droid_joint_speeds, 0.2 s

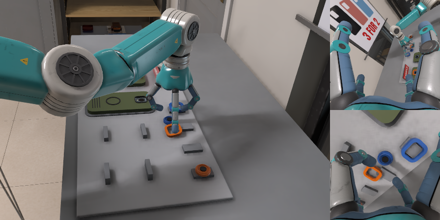R joints 65 20 -37 52 50 -98 50, 591 -180 45, 0 0 -100, 94 -33 0, 42, tips 0 -28 111, 96 0 109, 0 28 111, -94 0 111. L joints 36 50 7 105 -62 67 -121, 469 240 394, 29 -95 -7, -96 -29 4, 126, tips 0 73 123, 73 0 123, 0 -73 123, -73 0 123. Torso joints 461. Base. Camera 277 -808 511, 35 75 -55, 92 -39 6

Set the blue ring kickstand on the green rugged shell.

[-0.07, -0.09, -0.04, -0.15, -0.07, 0.18, -0.05, 0.66, 0.000, 0.000, 0.000, 0.000, 0.000, 0.000, 0.000, 0.000, 0.000, 0.000, 0.000, 0.000, 0.00, 0.00, 0.00, 0.00, 0.00, 0.00, 0.00, 0.00, 0.000, 0.000, 0.000, 0.000, 0.000, 0.000, 0.000, 0.000, 0.000, 0.000, 0.000, 0.000, 0.000, 0.000, 0.000, 0.00]
